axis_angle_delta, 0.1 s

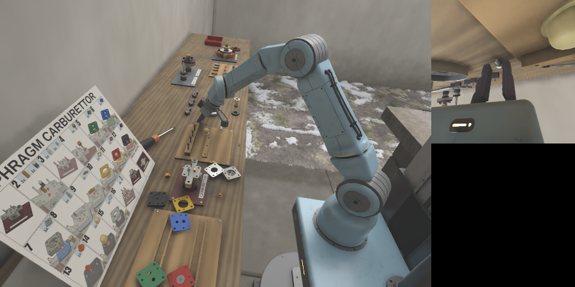R 583 -350 21, 45 -14 -88, 31 95 0, 20. Camera 453 536 579, 5 -80 -60, -99 -12 8

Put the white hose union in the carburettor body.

position: 0.2 -0.2 -0.5; rotation: -0.22 -0.58 -0.79 0.1
